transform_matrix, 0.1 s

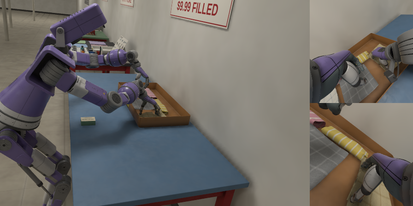R 636 75 21, 1 -1 -100, 100 -5 1, 96, tips 15 -9 123, 20 98 126, 4 105 125, -13 106 121. L 596 197 158, -19 -16 -97, -94 30 14, 23, tips 15 -28 125, 21 -66 125, 4 -66 125, -13 -66 122. Base. Camera 115 -1318 694, 34 86 -37, 94 -32 12
right matrix: 0.046 0.999 0.011 0.636 0.999 -0.046 -0.010 0.075 -0.010 0.012 -1.000 0.021; gripper: 0.096; thumb: 0.015 -0.009 0.123; index: 0.020 0.098 0.126; middle: 0.004 0.105 0.125; ring: -0.013 0.106 0.121
left matrix: -0.270 -0.943 -0.193 0.596 -0.940 0.302 -0.159 0.197 0.209 0.139 -0.968 0.158; gripper: 0.023; thumb: 0.015 -0.028 0.125; index: 0.021 -0.066 0.125; middle: 0.004 -0.066 0.125; ring: -0.013 -0.066 0.122
base: 0.000 0.000 0.000

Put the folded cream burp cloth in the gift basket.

right matrix: 0.046 0.999 0.003 0.635 0.999 -0.046 -0.012 0.074 -0.011 0.004 -1.000 0.017; gripper: 0.092; thumb: 0.016 -0.008 0.123; index: 0.021 0.092 0.128; middle: 0.005 0.106 0.125; ring: -0.013 0.107 0.121
left matrix: -0.270 -0.943 -0.194 0.596 -0.940 0.302 -0.159 0.197 0.209 0.139 -0.968 0.157; thumb: 0.015 -0.029 0.125; index: 0.021 -0.065 0.125; middle: 0.004 -0.065 0.125
